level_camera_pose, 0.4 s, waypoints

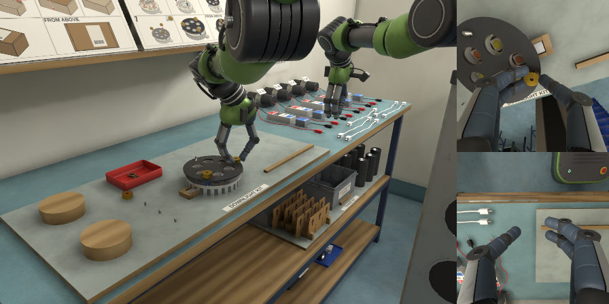R 327 293 1047, 0 100 -1, -59 0 -81, 36, tips 0 -27 146, 12 26 147, -12 26 147. L 21 348 826, -3 100 0, 93 3 36, 15, tips 0 17 144, 12 -14 146, -12 -16 147. Base. Camera 425, 0 38 93, 100 0 0
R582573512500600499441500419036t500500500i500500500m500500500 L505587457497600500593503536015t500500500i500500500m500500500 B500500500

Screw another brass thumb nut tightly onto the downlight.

Rt500499500 L505587456498600501572502431000t500489496i500509497m500510497
